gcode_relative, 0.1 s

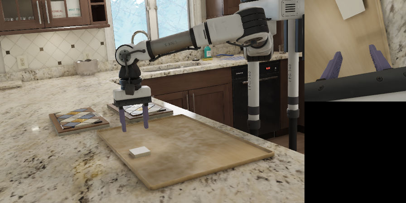R 800 22 64, 0 0 -100, 97 -24 0, 60. Base. Camera 1201 925 348, -45 -87 -21, -88 48 -9

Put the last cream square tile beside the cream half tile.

G91 G1 X7.3 Y19.9 Z-2.7 A0.2 B-0.1 C1.7 S60.0
